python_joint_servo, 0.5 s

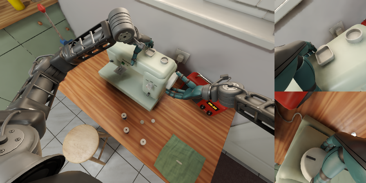R joints 112 19 -136 86 11 37 -90, 554 72 220, 1 100 1, -15 1 -99, 96, tips 15 -13 123, 21 105 124, 4 106 126, -12 106 122. L joints 54 54 -39 113 53 -90 40, 562 270 271, -1 0 -100, -100 2 1, 96, tips 16 33 110, 21 -122 114, 4 -119 118, -13 -119 114. Torso joints 462. Camera 211 39 687, 37 28 -89, 60 -80 0
right.servo_j([1.947, 0.335, -2.372, 1.506, 0.190, 0.650, -1.565])
right.gripper.move(0.096)
right.move_thumb(0.015, -0.013, 0.123)
right.move_index(0.021, 0.105, 0.124)
right.move_middle(0.004, 0.106, 0.126)
right.move_ring(-0.012, 0.106, 0.122)
left.servo_j([0.949, 0.939, -0.674, 1.976, 0.924, -1.567, 0.705])
left.gripper.move(0.096)
left.move_thumb(0.016, 0.033, 0.110)
left.move_index(0.021, -0.122, 0.114)
left.move_middle(0.004, -0.119, 0.118)
left.move_ring(-0.013, -0.119, 0.114)
torso.move(0.462)

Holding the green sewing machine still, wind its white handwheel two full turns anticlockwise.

right.servo_j([1.920, 0.374, -2.325, 1.533, 0.104, 0.600, -1.553])
right.gripper.move(0.081)
right.move_thumb(0.015, -0.004, 0.125)
right.move_index(0.021, 0.092, 0.126)
right.move_middle(0.004, 0.095, 0.125)
right.move_ring(-0.012, 0.090, 0.122)
left.servo_j([0.926, 0.948, -0.679, 1.987, 0.905, -1.540, 0.714])
left.move_thumb(0.015, 0.028, 0.113)
left.move_index(0.021, -0.118, 0.116)
left.move_middle(0.004, -0.116, 0.119)
left.move_ring(-0.013, -0.118, 0.115)
torso.move(0.463)
